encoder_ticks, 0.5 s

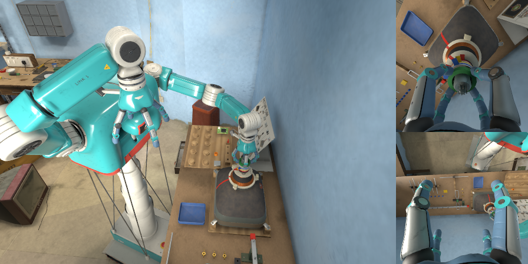R joints 133 68 -86 87 133 -114 -7, 365 -245 1418, 0 0 -100, 48 88 1, 126, tips 0 -73 123, 72 0 123, 0 72 123, -72 0 123. L joints 75 24 -53 60 -110 97 153, 577 126 1032, 3 -1 -100, -31 95 -2, 44, tips 0 29 122, 29 0 122, 0 -28 122, -29 0 122. Torso joints 536. Base. Camera 706 -630 1806, -33 70 -63, 91 42 -1
3565,2820,1073,3036,3557,757,1964,126,0,-73,123,72,0,123,0,72,123,-72,0,123,2905,2324,1448,2727,791,3152,3785,44,0,29,122,29,0,122,0,-28,122,-29,0,122,536,0,0,2048

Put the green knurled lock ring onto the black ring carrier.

3565,2820,1073,3036,3557,757,1964,126,0,-73,123,72,0,123,0,72,123,-72,0,123,2916,2307,1444,2680,801,3164,3763,29,0,12,115,2,0,110,1,-4,112,-4,0,111,536,0,0,2048
